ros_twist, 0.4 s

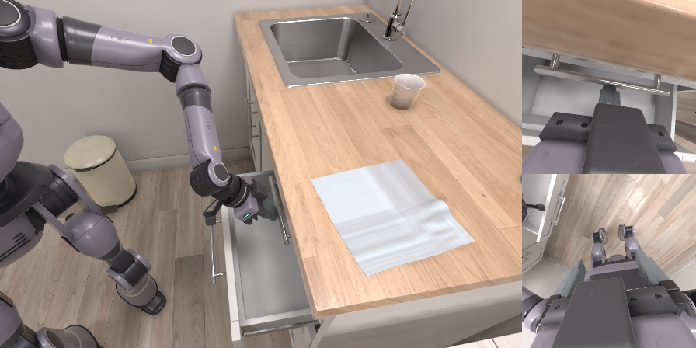R 279 11 1188, 0 0 -100, 0 -100 0, 94. L 503 428 778, 45 46 -77, 72 -70 1, 0. Camera 711 96 1357, -40 54 -74, 81 58 -1

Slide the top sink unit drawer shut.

right_twist: {linear: {x: 0.000, y: 0.000, z: 0.000}, angular: {x: 0.00, y: 0.00, z: 0.00}}
right_gripper: {position: 0.094}
left_twist: {linear: {x: 0.009, y: 0.010, z: -0.001}, angular: {x: 0.00, y: 0.00, z: 0.00}}
left_gripper: {position: 0.000}
